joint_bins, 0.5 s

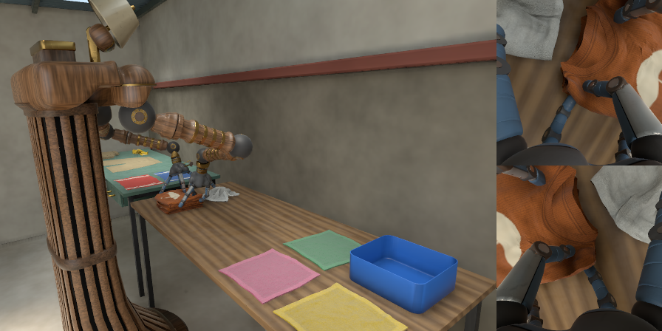R joints 15 70 -105 97 69 -57 159, 560 195 58, 1 36 -93, 31 -89 -34, 26, tips 0 -24 179, 146 0 157, 0 22 179, -146 0 158. L joints 77 75 -111 103 92 -64 91, 569 375 59, -2 -37 -93, -37 -86 35, 24, tips 0 22 179, 141 0 161, 0 -21 179, -143 0 160. Torso joints 381. Base. Camera -379 -1419 649, 62 75 -22, 77 -64 -4

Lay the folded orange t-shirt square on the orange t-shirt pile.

126 131 127 126 132 121 128 46 128 124 127 128 128 128 128 132 127 128 128 128 125 132 126 129 119 127 135 53 128 135 128 128 128 128 128 123 128 128 128 128 128 128 128 128
